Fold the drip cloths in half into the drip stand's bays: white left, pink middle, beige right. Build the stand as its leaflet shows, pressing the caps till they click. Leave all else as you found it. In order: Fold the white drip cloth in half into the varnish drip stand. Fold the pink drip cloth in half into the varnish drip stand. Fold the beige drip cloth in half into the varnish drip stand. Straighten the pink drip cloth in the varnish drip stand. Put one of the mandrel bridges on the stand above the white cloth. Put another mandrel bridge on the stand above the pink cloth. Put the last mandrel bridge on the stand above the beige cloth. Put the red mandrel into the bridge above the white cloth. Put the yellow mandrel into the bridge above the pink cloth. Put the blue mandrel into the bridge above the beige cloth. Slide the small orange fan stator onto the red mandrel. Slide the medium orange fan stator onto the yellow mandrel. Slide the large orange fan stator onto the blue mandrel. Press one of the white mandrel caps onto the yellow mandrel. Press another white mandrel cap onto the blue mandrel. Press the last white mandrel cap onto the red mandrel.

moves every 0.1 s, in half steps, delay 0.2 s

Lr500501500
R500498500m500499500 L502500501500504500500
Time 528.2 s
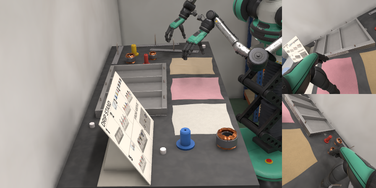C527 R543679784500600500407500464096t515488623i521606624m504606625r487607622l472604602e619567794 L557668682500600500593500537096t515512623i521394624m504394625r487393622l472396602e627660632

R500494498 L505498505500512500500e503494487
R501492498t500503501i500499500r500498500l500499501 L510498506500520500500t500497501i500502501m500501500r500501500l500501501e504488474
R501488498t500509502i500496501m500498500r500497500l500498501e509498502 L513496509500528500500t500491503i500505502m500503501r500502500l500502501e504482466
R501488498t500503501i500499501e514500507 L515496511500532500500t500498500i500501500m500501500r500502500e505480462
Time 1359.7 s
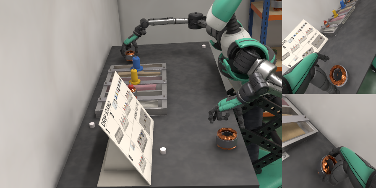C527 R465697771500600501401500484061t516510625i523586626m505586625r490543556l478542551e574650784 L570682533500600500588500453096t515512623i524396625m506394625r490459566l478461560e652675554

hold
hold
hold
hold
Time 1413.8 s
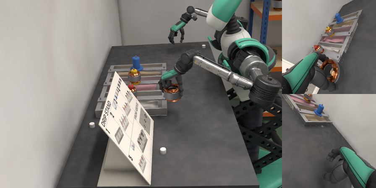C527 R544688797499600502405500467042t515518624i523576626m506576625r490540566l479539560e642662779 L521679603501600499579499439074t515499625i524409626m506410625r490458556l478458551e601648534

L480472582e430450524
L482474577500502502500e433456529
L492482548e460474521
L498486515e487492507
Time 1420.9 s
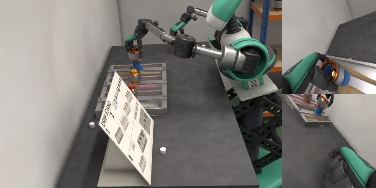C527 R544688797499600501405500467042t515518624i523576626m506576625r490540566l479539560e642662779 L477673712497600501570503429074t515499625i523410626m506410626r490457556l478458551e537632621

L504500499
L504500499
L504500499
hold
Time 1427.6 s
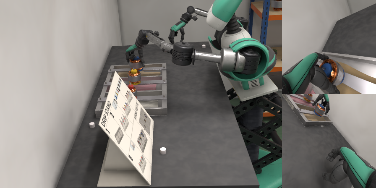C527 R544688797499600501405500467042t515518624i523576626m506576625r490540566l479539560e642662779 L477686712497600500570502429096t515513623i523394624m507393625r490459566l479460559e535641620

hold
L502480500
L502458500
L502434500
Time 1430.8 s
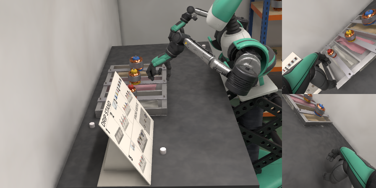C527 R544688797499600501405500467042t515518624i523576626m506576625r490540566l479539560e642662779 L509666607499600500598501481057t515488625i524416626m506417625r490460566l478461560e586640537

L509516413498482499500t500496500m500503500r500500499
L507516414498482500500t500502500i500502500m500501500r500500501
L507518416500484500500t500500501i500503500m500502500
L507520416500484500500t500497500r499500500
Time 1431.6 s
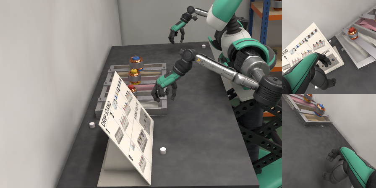C527 R544688797499600501405500467042t515518624i523576626m506576625r490540566l479539560e642662779 L512674569499600500600501507045t515482624i524422625m506422625r490460566l479461560e610651533

L497528416500484498500t500495500i500503500m500502500r500500499l500500499
L493530417500484500500t499504501i500501500m500500501r500500502l500500501e516510500
L490534420500486500500i500501500e512510499
L486536423498488500500t500503500i500501500m500501500r500500501e506506499
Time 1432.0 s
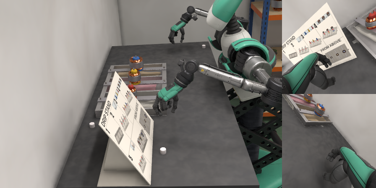C527 R544688797499600501405500467042t515518624i523576626m506576625r490540566l479539560e642662779 L512680553500600500599500517038t515478624i524425625m506425625r490460565l479461559e615652534

L483538424498488500500e500500498
L479544427500490500500e494498500
L478544431500490500500e487498499
L480538445499492502500t500499500m500501500
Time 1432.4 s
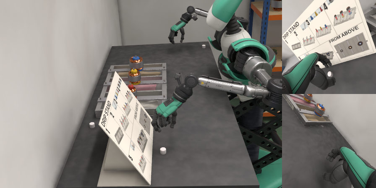C527 R544688797499600501405500467042t515518624i523576626m506576625r490540566l479539560e642662779 L508689535500600500596500527039t515480624i524426625m506426625r490460566l479461560e615653534

L484526463499494502500
L493512479498496500500
hold
hold
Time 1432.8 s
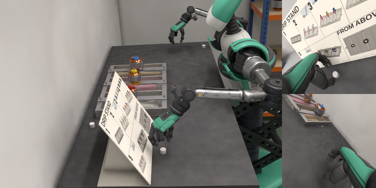C527 R544688797499600502405500467042t515518624i523576626m506576625r490540566l479539560e642662779 L505695526500600500595500531038t515480624i524426625m506427625r490460566l479461560e613653534

hold
hold
L500502502
L502506501
L504510501502500500500
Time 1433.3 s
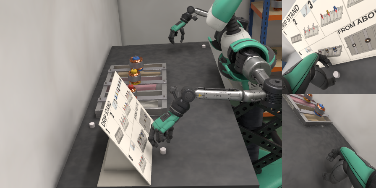C527 R544688797499600501405500467042t515518624i523576626m506576625r490540566l479539560e642662779 L505695526500600499595500531038t515480624i524426625m506427625r490460566l479461560e613653534

L504510501
L502510501
L500512500
L500512500
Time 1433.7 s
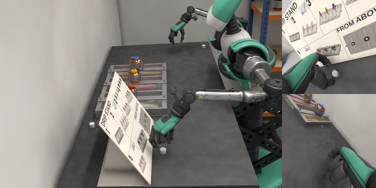C527 R544688797499600502405500467042t515518624i523576626m506576625r490540566l479539560e642662779 L505698526500600500595500531038t515480624i524426625m506427625r490460566l479461560e613653534

L500512500
L500510500
L500510500
L500510500
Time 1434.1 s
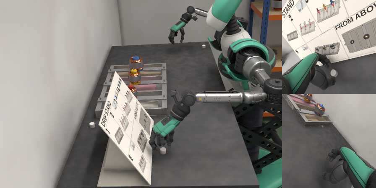C527 R544688797499600502405500467042t515518624i523576626m506576625r490540566l479539560e642662779 L505700526500600500595500531038t515480624i524426625m506427625r490460566l479461560e613653534

L500510500
L500510500
L500512500
L500512500
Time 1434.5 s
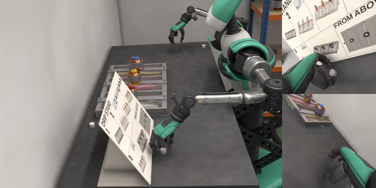C527 R544688797499600502405500467042t515518624i523576626m506576625r490540566l479539560e642662779 L505702526500600500595500531038t515480624i524426625m506427625r490460566l479461560e613653534

L500510500
L500506500
L500504500
L500504500
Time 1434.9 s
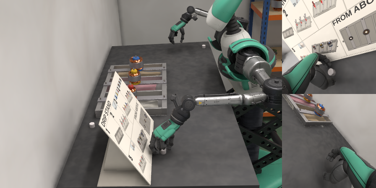C527 R544688797499600502405500467042t515518624i523576626m506576625r490540566l479539560e642662779 L505705526500600500595500531038t515480624i524426625m506427625r490460566l479461560e613653534

hold
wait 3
L502500501t500498500i500503500m500502500
Lt500495500r500500499
Lt500499500i500501500r499500500
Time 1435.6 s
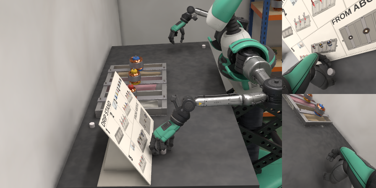C527 R544688797499600501405500467042t515518624i523576626m506576625r490540566l479539560e642662779 L505705526500600500595500531038t515480624i524426625m506427625r490460566l479461560e613653534

Lt500496500i500505500m500505500
hold
Li500505500m500505500
Lt500499500i500501500m500501500r501500500
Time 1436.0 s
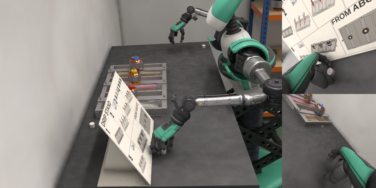C527 R544688797499600501405500467042t515518624i523576626m506576625r490540566l479539560e642662779 L505706526500600500595500531032t515477624i524430625m506430625r490460566l479461560e614653534

Lt501489497i499505498m500505498r501500498l501500499
Lt500499500i500501500m500501500r501500500l501500500
Lt500498500i500502500m500502500
Lt500491498i500506499m500505499r499499498l500499498
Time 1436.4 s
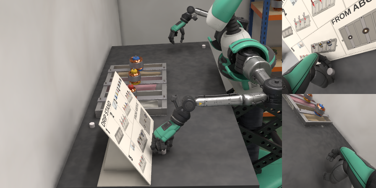C527 R544688797499600501405500467042t515518624i523576626m506576625r490540566l479539560e642662779 L505706526500600500595500531022t516472624i523435625m506435625r490460566l479461559e614653534

Lt501481494i499510497m500509496r499500497l500500497
Lt502481493
Lt501486496i499507498m499506498r500500497l501500498
Lt501485495i498509497m499508497l501499498
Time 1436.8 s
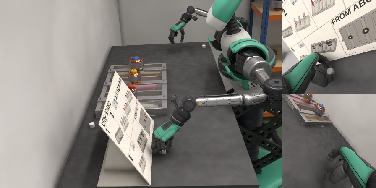C527 R544688797499600501405500467042t515518624i523576626m506576625r490540566l479539560e642662779 L505706526500600500595500531016t515469623i524437625m506437624r490460563l479461557e614653534

Lr500500497l501499498
Lt502484495i498510497m500508497r500499497l500500498
hold
Lr500499497l500500498
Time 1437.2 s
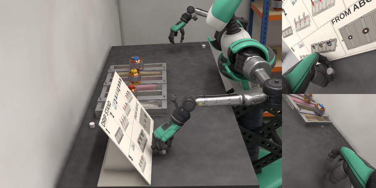C527 R544688797499600502405500467042t515518624i523576626m506576625r490540566l479539560e642662779 L505706526500600500595500531016t515469623i523437625m506438624r490460561l479460555e614653534

hold
hold
Lt501483495r500499499l500499499
hold
hold
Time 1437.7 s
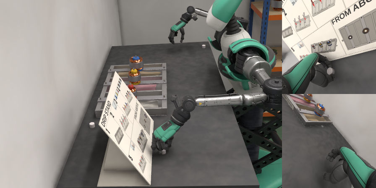C527 R544688797499600502405500467042t515518624i523576626m506576625r490540566l479539560e642662779 L505706526500600500595500531016t516469623i523437625m506438624r490459557l479460552e614653534

Lr499499499l500499499
hold
hold
L502494500
L504488499
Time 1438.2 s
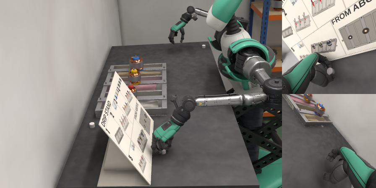C527 R544688797499600501405500467042t515518624i523576626m506576625r490540566l479539560e642662779 L505706526500600500595500531016t516469624i523437625m506438624r490457556l478458551e614653534

L506482500
L506480500
L506482500
L504486499t500483494
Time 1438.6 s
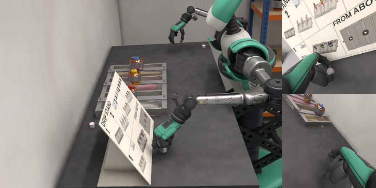C527 R544688797499600501405500467042t515518624i523576626m506576625r490540566l479539560e642662779 L507702526500600500595500531016t516469624i523437625m506438624r490457556l478458551e615653534

L502492500
hold
hold
L500496502
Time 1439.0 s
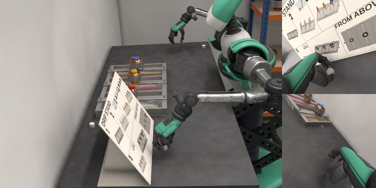C527 R544688797499600501405500467042t515518624i523576626m506576625r490540566l479539560e642662779 L507700526500600500595500531016t515469624i523437625m506438624r490457556l478458551e615653534

L501492506
L505486511
L506478515
L509470520
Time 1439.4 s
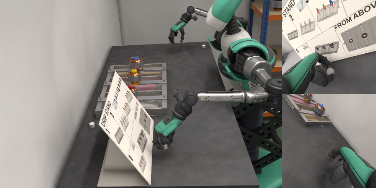C527 R544688797499600502405500467042t515518624i523576626m506576625r490540566l479539560e642662779 L507699527500600500595500531016t515469624i523437625m506438624r490457556l478458551e615653534

L511464528e506506499
L511456536e501506498
L509452545e500502500
L509452558501502498500t501480493i499511497m500509497e494496500
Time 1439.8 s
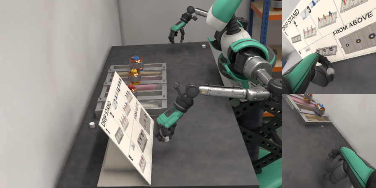C527 R544688797499600501405500467042t515518624i523576626m506576625r490540566l479539560e642662779 L510691533500600500595500531016t515469624i523437625m506438624r490457556l478458551e617654534

L508454570t501478492i499512496m500510496e485496498
L504456581500502498500t502475490i498514495m500511495
L502460588500502498500
L499462593500504500500m500512495
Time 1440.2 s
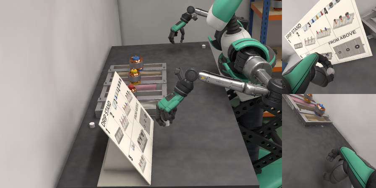C527 R544688797499600502405500467042t515518624i523576626m506576625r490540566l479539560e642662779 L511681548501600500595499531016t515468623i524438625m506438625r490457556l478458551e615653534

L498468596502504500500
L498472596502504500500
L495474594500504500500
L494476597500504500500
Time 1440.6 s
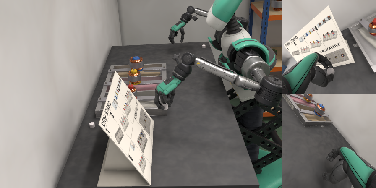C527 R544688797499600502405500467042t515518624i523576626m506576625r490540566l479539560e642662779 L511674568500600500596499528015t515468623i524438625m507438625r490457556l478458551e606650533

L494480597
L492482597501504498500e427468514
Re501494498 L490484598e425460521
L487486596500504500500
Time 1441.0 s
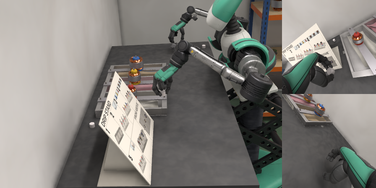C527 R544688797499600501405500467042t515518624i523576626m506576625r490540566l479539560e643662779 L509670589501600500597499526015t515468623i524438625m507438625r490457556l478458551e591644536

L483492595t504475490
L475490595500504502500
L470492594e420466551
L468492593502502500500t502478492i498513496m499511495r500499500e422468559
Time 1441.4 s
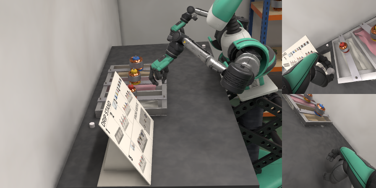C527 R544688797499600502405500467042t515518624i523576626m506576625r490540566l479539560e643661779 L506668610501600500597499523016t515468623i524438625m507438625r490457556l478458551e573637543

L466492591502502500500t502481494i498511497m499509497e426470566
L461494590500504502500t502479492i498512496m499511495e433476569
L457492590t503476491i498514495m499512495
L456496588500502502500t503474490
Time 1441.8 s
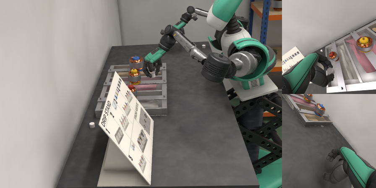C527 R544688797499600502405500467042t515518624i523576626m506576625r490540566l479539560e643661779 L498666630501600500598499522016t516469624i524437625m506438625r490457556l478458551e557630557

L456494588500502502500i497514495
L459500583
L460502578502502501500e466488575
L462506570e472492567
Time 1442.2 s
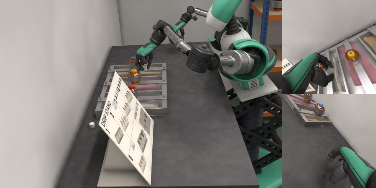C527 R544688797499600502405500467042t515518624i523576626m506576625r490540566l479539560e642662779 L490665646501600500598499520015t516468624i524438625m505439625r490457556l478458551e548628570

L463508559
L469512549
L473510540
L477508533
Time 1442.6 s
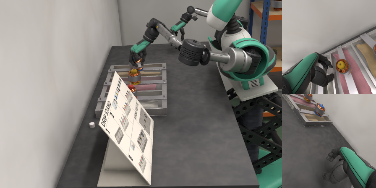C527 R544688797499600502405500467042t515518624i523576626m506576625r490540566l479539560e643661779 L481667662501600501598499520015t516468624i523438625m505439625r490457556l478458551e540627588

L484506525t501482494i498511497m501508497
L489504515
L494502508m500508497
L497500505t501482494
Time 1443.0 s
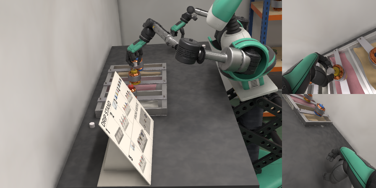C527 R544688797499600502405500467042t515518624i523576626m506576625r490540566l479539560e643661779 L477669668500600501598499520016t516469624i523437625m506438625r490457556l478458551e538628595

hold
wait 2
L500502498
L497504497500500498500
L497504497501500498500
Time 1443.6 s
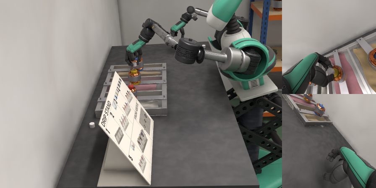C527 R544688797499600501405500467042t515518624i523576626m506576625r490540566l479539560e643661779 L477669668500600501598500520016t516469624i523438625m506438625r490457556l478458551e538628595

L497502497501500498500
L497502497501500498500
L495502497501500498500
L495504497501500498500
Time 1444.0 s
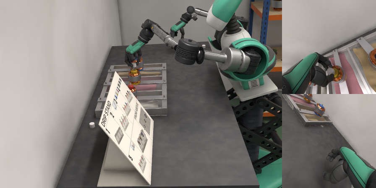C527 R544688797499600501405500467042t515518624i523576626m506576625r490540566l479539560e643661779 L476670668502600502598498520016t516469624i523438625m506438625r490457556l478458551e538629595

hold
hold
L500500500
hold
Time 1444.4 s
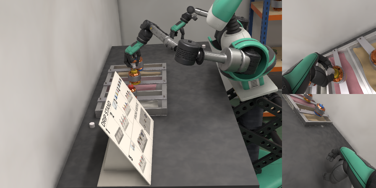C527 R544688797499600501405500467042t515518624i523576626m506576625r490540566l479539560e643661779 L475671667503600502598496520016t516469624i523438625m506438625r490457556l478458551e538630595

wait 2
L500502498
L500504498
L500504500
L500504500
L500504500
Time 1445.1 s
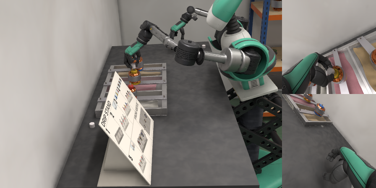C527 R544688797499600501405500467042t515518624i523576626m506576625r490540566l479539560e643661779 L475672667503600502598496520016t516469624i523438625m506438625r490457556l478458551e538630595

L500504500
L502504500
L502504500
L500504500t500482494
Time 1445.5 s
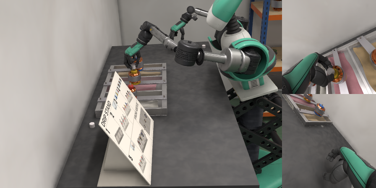C527 R544688797499600501405500467042t515518624i523576626m506576625r490540566l479539560e643661779 L475673667503600502598496520016t516469624i523438625m506439625r490457556l478458551e538631595

L500504500
L500504500
L500504498
L500504498
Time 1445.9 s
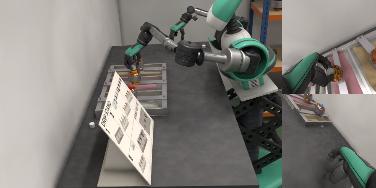C527 R544688797499600501405500467042t515518624i523576626m506576625r490540566l479539560e643661779 L475674667503600502598496520016t515469624i523438625m506439625r490457556l478458551e537631595

L500504498
L500506498t501479493i499511496m500509496
L500506498t501476491i498513495m500510495
L500500500t502474490i498514495m500511495
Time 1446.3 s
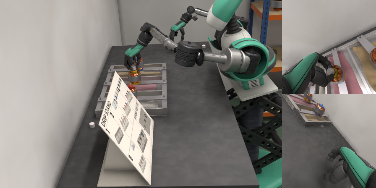C527 R544688797499600501405500467042t515518624i523576626m506576625r490540566l479539560e643661779 L475674667503600503598496520016t515469624i523438625m506439625r490457556l478458551e537631594

hold
L500498498
hold
hold
hold
